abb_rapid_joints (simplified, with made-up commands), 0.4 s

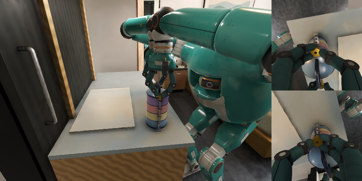R joints 136 59 -74 123 111 -91 -46, 391 -62 865, 1 0 -100, -77 64 0, 11, tips 0 -15 145, 12 15 146, -12 11 146. L joints 129 53 -66 112 -74 99 59, 433 43 868, 0 0 -100, 85 -52 0, 8, tips 0 13 144, 12 -10 145, -12 -14 146. Torso joints 273. Base. Camera 694 406 1077, -37 -83 -41, -91 42 -2
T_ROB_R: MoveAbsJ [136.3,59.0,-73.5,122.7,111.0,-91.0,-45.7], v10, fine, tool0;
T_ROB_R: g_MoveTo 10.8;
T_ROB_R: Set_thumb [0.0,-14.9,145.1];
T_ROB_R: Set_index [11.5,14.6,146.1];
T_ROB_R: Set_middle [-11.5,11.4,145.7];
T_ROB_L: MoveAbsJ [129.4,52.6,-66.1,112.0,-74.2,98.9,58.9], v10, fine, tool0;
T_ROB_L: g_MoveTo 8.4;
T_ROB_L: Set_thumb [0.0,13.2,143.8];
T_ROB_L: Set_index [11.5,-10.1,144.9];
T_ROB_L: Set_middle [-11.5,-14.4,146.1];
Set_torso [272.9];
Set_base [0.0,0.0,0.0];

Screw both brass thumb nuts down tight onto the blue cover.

T_ROB_R: MoveAbsJ [136.3,59.0,-73.5,122.7,111.0,-91.0,-45.6], v10, fine, tool0;
T_ROB_R: g_MoveTo 0.0;
T_ROB_R: Set_thumb [0.0,-5.9,141.8];
T_ROB_R: Set_index [11.5,6.1,143.0];
T_ROB_R: Set_middle [-11.5,7.8,144.5];
T_ROB_L: MoveAbsJ [128.8,52.2,-65.5,112.0,-74.6,99.4,52.6], v10, fine, tool0;
T_ROB_L: g_MoveTo 0.0;
T_ROB_L: Set_thumb [0.0,-14.3,128.1];
T_ROB_L: Set_index [11.5,8.9,135.0];
T_ROB_L: Set_middle [-11.5,10.5,134.1];
Set_base [0.0,-0.1,0.0];
